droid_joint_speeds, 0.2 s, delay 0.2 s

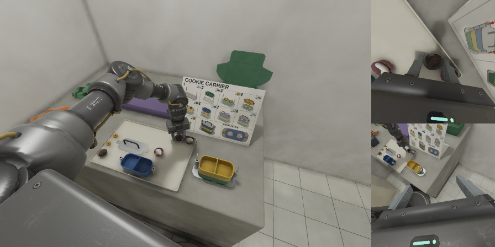R joints 110 81 -79 136 -63 17 -73, 433 -313 426, 45 55 -71, 77 -63 0, 110. L joints 84 24 -125 66 -53 9 0, 598 302 25, 0 0 -100, 69 -72 0, 48. Torso joints 834. Base. Camera 123 34 710, 62 29 -73, 43 -90 0

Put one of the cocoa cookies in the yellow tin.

[0.00, 0.00, 0.00, 0.00, 0.00, 0.00, 0.00, 0.00, 0.07, 0.04, 0.02, 0.09, -0.05, -0.01, 0.02, 0.59, 0.001, 0.000, 0.000, 0.00]
